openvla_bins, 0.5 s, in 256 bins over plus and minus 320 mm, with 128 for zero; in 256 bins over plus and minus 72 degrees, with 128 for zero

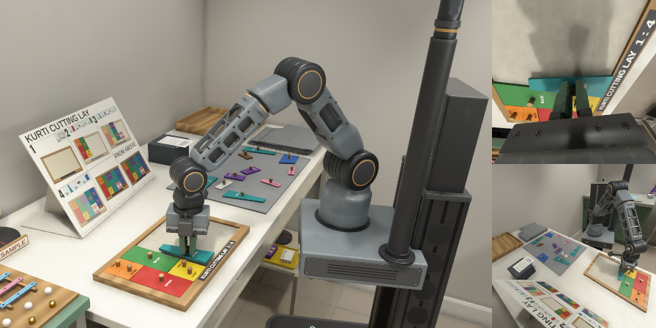R -139 198 1066, -5 92 40, 100 7 -3, 10. Base. Camera 651, 5 -92 -39

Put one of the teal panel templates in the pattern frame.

128 131 128 128 128 128 1 128 128 128
